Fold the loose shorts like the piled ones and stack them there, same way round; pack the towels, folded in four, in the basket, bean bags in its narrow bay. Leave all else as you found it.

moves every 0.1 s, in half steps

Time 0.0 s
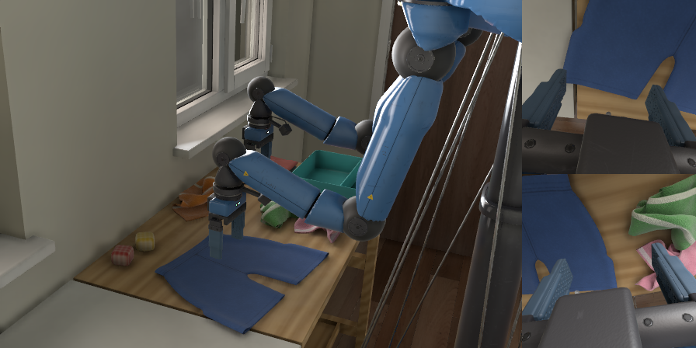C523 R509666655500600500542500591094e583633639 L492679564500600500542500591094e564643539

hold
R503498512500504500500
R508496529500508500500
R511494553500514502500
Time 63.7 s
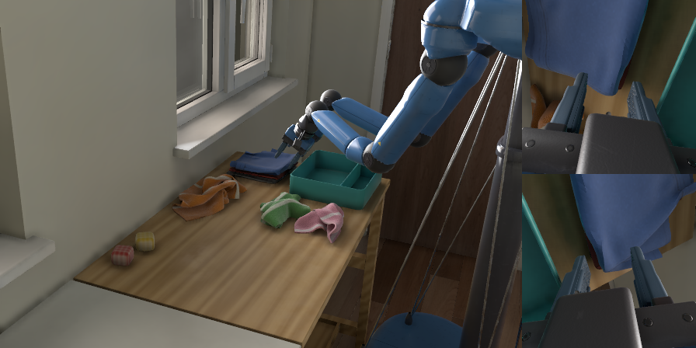C523 R545695780454588512419453535051e642661740 L532695751459588525581548465050e598657669

R508436519492500485512 L491436479494500485512
R499438526492500481500 L480436482492500481500
R490442532491500479514 L470442488491500479514
R482448533491500479500 L465448492491500479500
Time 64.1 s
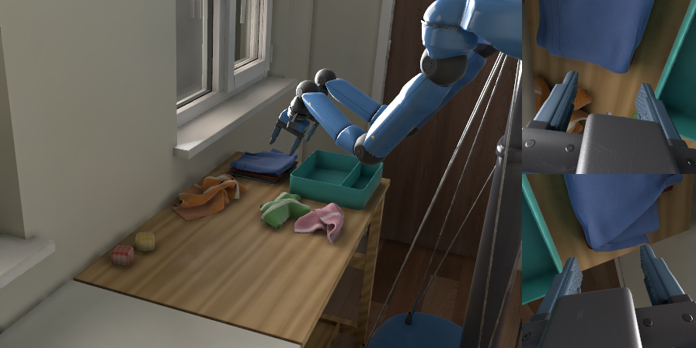C523 R545682786466594507414466538076e632654747 L528682747471594521586535463076e590652674

R478454531491498479512 L463454497489500479512
R475464529491498479500 L464464501492500481500
R475472525494500483506 L466474504492500483506
R482480516494502487500 L476480503494500487500
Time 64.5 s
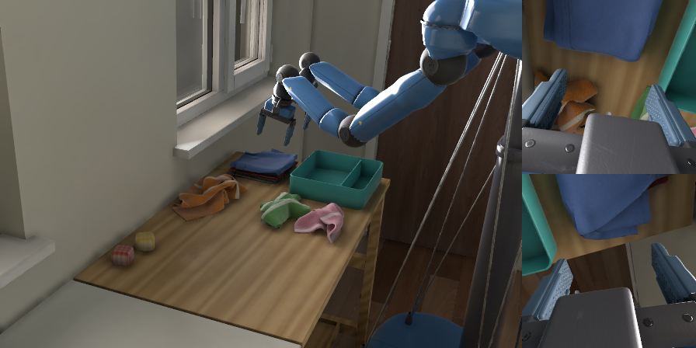C523 R539674792480598501410482539094e618640755 L520674747486598514590519461094e579641681

R489486509497500490500 L486484502497500490500
R497492504 L494492499
R500496500500500500500
hold
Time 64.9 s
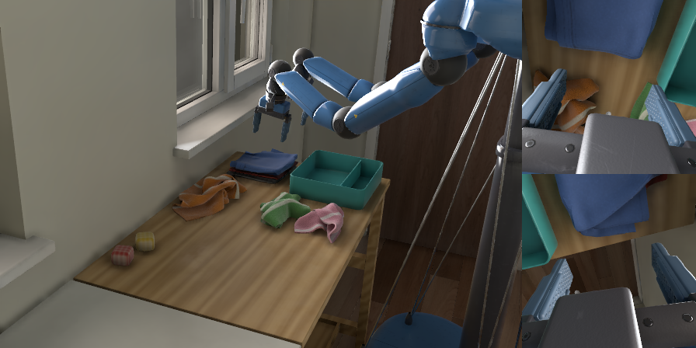C523 R538672793485599499409487539094e615635757 L518672747490599513591514461094e575637683

hold
hold
hold
hold
L500500502
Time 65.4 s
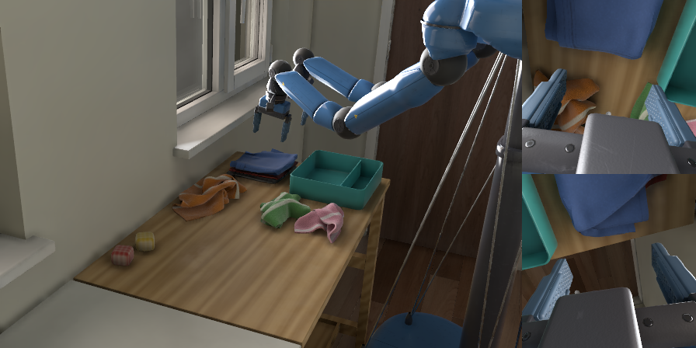C523 R538672793485599499409486539094e615635757 L518672747490599513591514461094e576637683

hold
hold
hold
B500503501
B500510502
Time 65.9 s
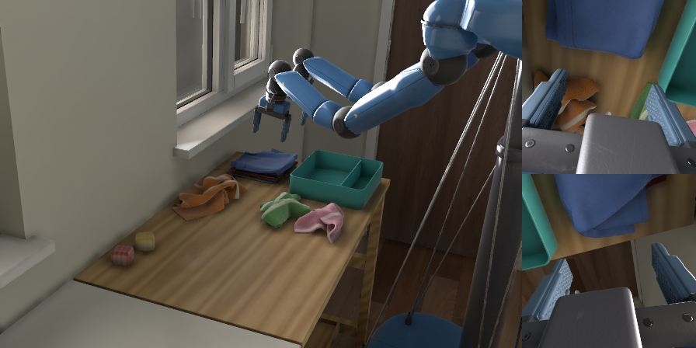C523 R537672793484599499409486539094e614635757 L518672747490599512591515461094e575637682

B500521503
B500531504
B499541506
B499549508
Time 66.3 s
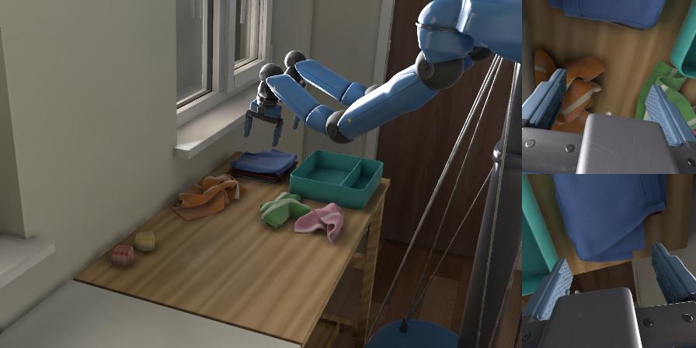C523 R528672778484599498408486537094e607635745 L509672732489599512591514462094e569637670

B499555509
B499559509
B499562510
B499563510
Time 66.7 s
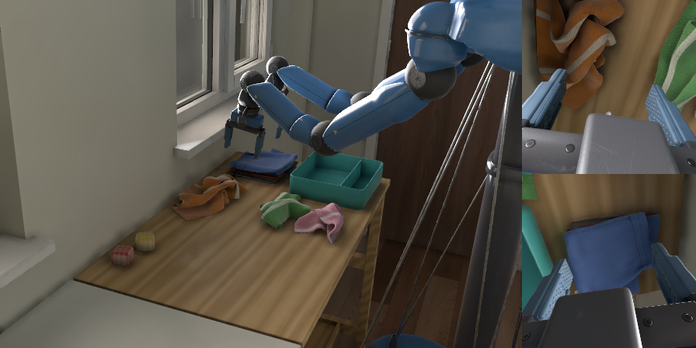C523 R511672750485599498407486535094e592635721 L494672703489599512593514465094e556637645

B499562510
B499560510
B499555509
B499549508
